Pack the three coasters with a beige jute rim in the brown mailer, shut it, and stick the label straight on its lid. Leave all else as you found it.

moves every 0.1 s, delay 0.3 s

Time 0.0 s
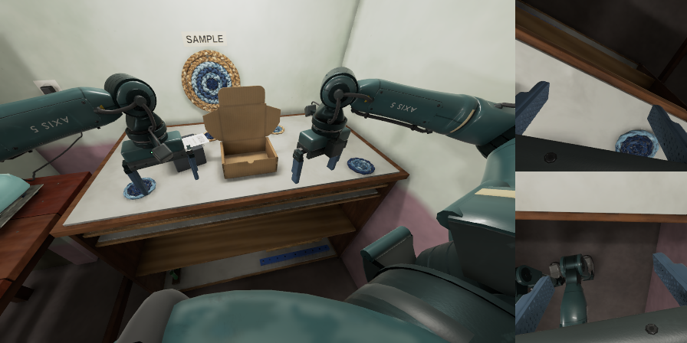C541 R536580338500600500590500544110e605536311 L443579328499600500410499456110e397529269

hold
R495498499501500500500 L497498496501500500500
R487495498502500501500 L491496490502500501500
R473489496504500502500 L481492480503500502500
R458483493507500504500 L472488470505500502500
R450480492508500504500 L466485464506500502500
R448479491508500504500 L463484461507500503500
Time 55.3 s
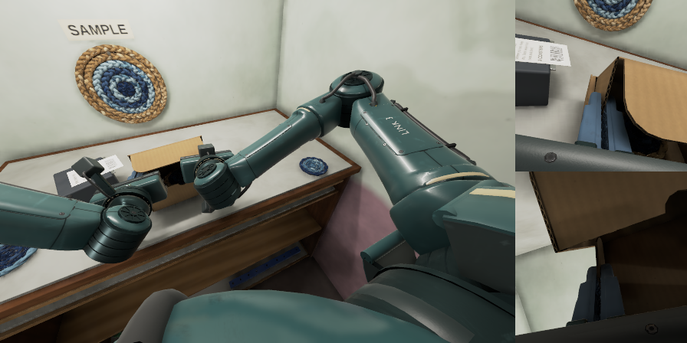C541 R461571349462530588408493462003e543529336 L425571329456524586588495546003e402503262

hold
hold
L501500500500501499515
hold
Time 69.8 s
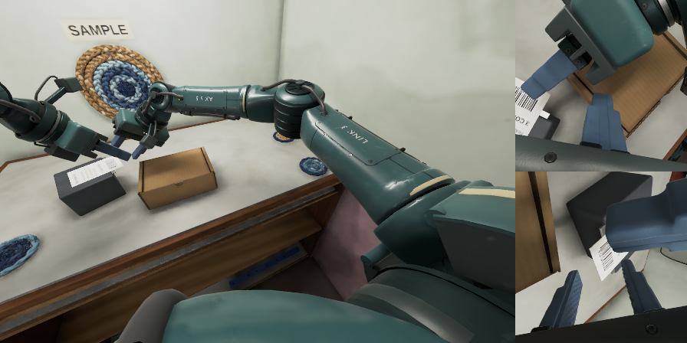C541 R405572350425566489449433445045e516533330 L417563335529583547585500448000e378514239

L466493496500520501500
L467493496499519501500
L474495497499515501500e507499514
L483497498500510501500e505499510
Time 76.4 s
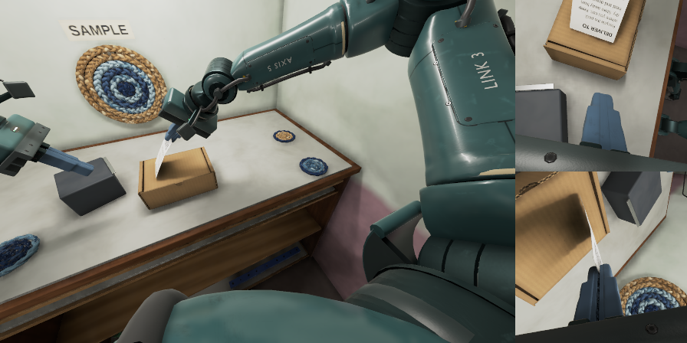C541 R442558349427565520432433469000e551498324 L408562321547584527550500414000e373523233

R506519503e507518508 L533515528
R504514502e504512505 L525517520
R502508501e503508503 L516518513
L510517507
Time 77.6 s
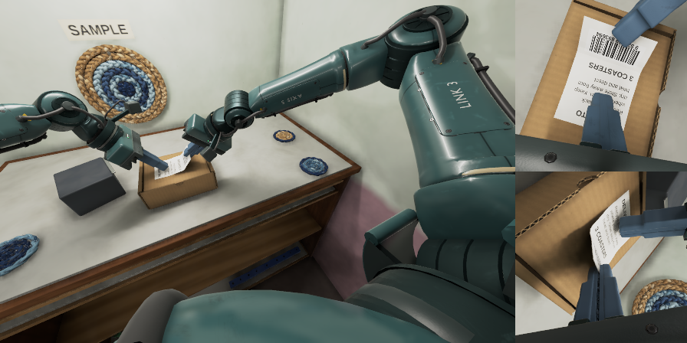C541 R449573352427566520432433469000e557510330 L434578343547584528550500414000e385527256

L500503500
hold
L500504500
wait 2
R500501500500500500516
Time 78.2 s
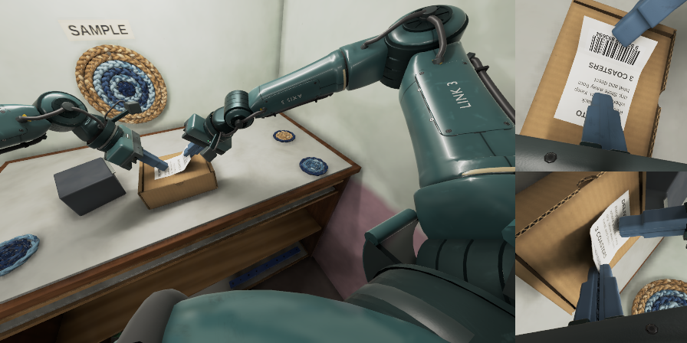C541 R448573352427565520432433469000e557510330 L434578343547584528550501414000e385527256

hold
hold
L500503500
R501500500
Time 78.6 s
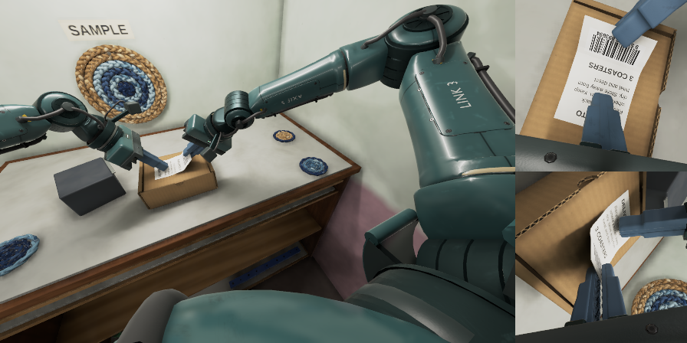C541 R449573352427565520432433469009e557509330 L434578343547584528550501414000e385527256

R504500502
R509500505
R515500508
R521497510500500500540
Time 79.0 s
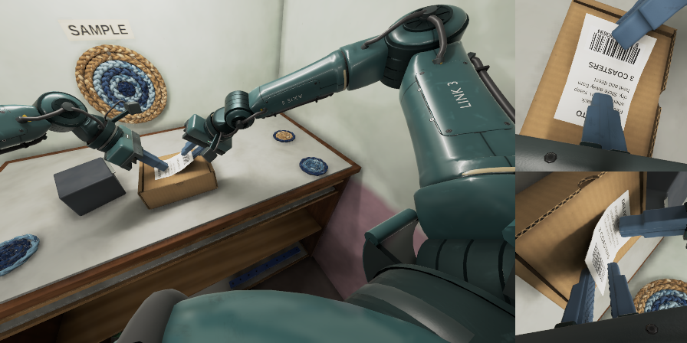C541 R449573352427565520432434469016e557509330 L434578343547584528550501414000e385527256

R526493512500500500540
R530485514500499500540
R534476516500499500533
R535471517
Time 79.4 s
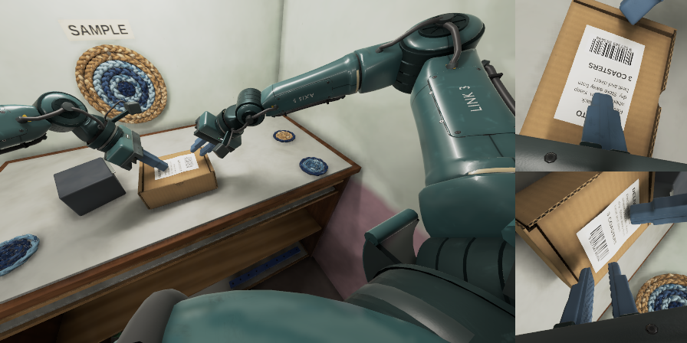C541 R456572355427565520432433469022e563511329 L434578343547584528550501414000e385527256

R534470517
R529475514 L501501500
R521483510 L502496501
R511490506 L507492503
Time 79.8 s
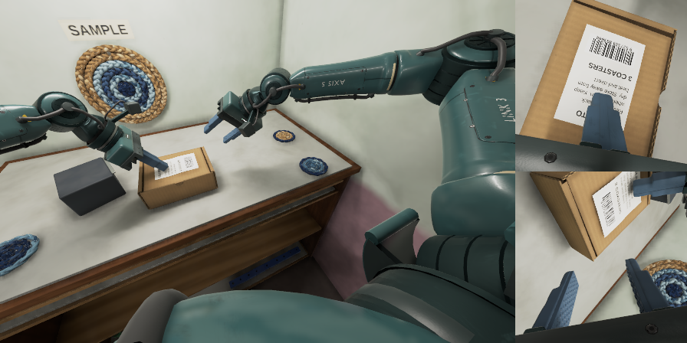C541 R470562362427565520432433469058e578516326 L434578343547584528550501414000e385527256

R504495503 L515489507
R501499501 L519495509
L517504508
L510510505
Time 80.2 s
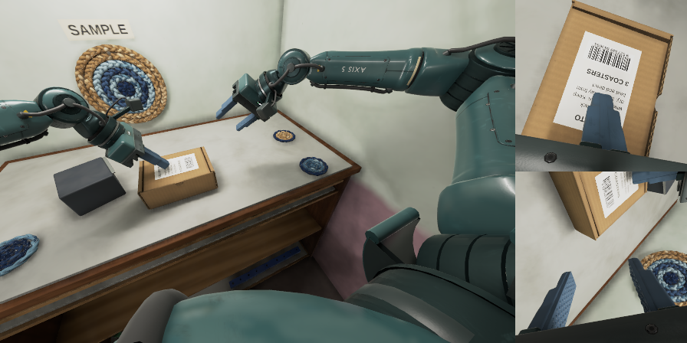C541 R478556365427565519432433469060e585518323 L435576343547584528550500414000e385526257

L504510502
L502504501
L502496501
L508492503e506493505
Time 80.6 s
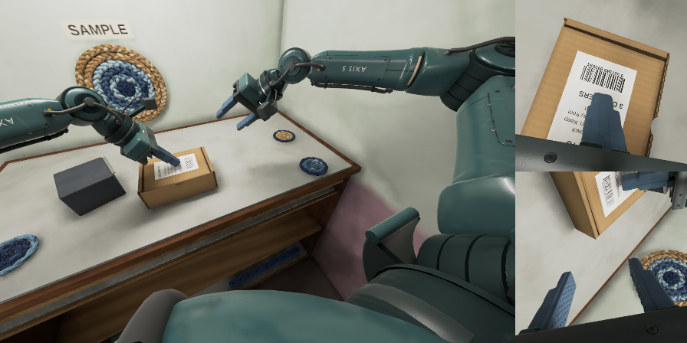C541 R478555365427565519432434469060e586518323 L441577346547584528550500414000e389526261

L515490507e511492509
L518496509e512496510
L516505508e510503510
L510510505e507504508
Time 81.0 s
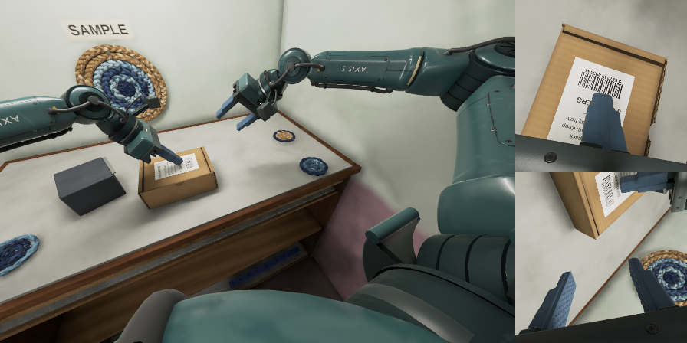C541 R478556365427565520432434469060e586518323 L444576347547584528550500414000e390526262

L505509502
L502505500
L500503500
hold
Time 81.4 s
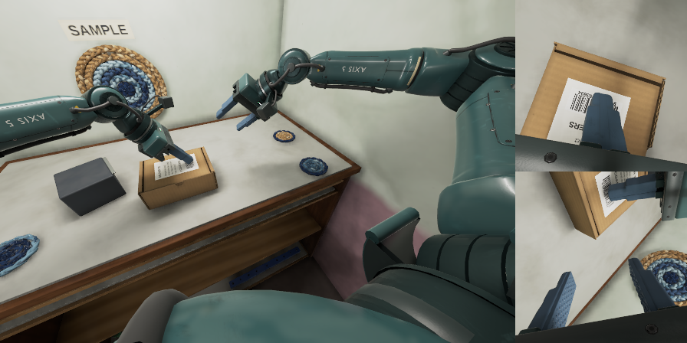C541 R478556365427565520432434469060e586518323 L449577350547584528550500414000e394526266

hold
L500496500
L499488499500500500540
L496473497500500500540
L490463493500500500540
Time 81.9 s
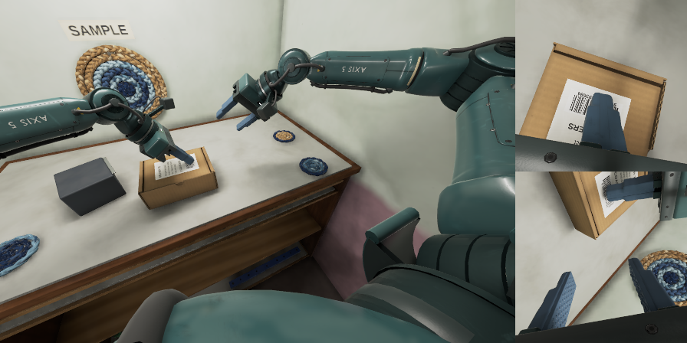C541 R478556365427565520432434469060e586518323 L450578350547584528550500414000e394526266

L479464487500500500540
L469471480500500500540
L464476476
L463479475
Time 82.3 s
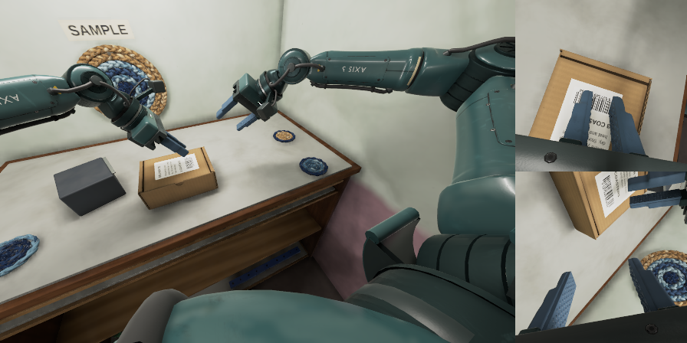C541 R478556365427565519432434469060e586518323 L448568349547584528550500414020e394522264

L464481476e482493472
L466482478
L474486483
L484491489
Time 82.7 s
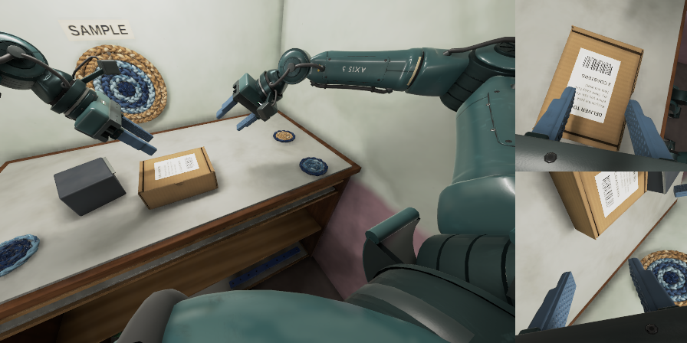C541 R478556365427565519432434469060e586518323 L432557338547584528551501414060e385518253

L493496495
hold
hold
L500500500
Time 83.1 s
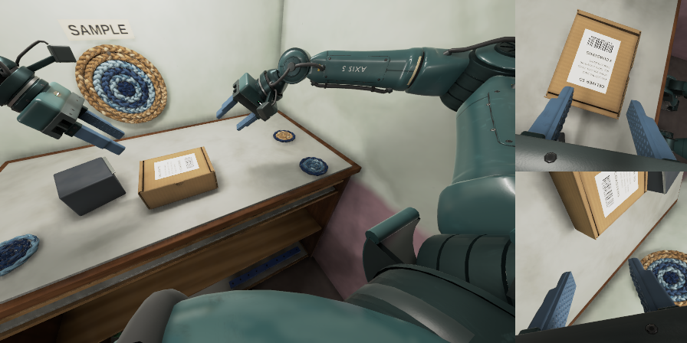C541 R478555365427565520432434469060e586518323 L423551332547584528550501414060e380516245

hold
hold
hold
hold
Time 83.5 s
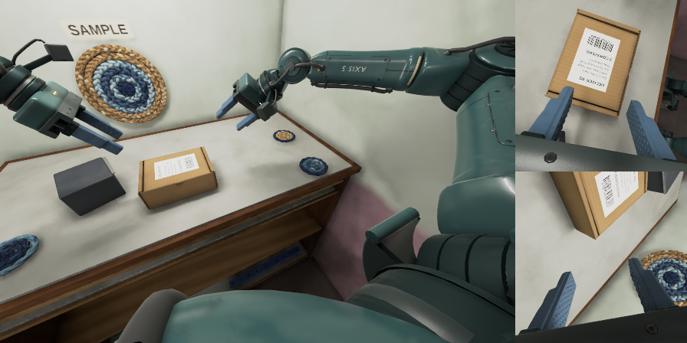C541 R478555365427565520432434469060e586518323 L422551332547584528550501414060e380516244

hold
hold
hold
hold
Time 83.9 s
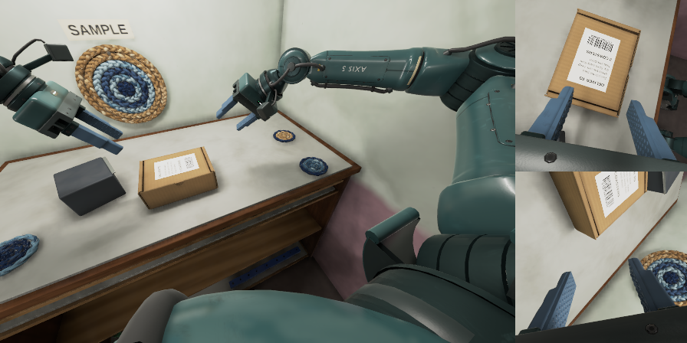C541 R478555365427565520432434469060e586518323 L422551332547584528550501414060e380516244

done
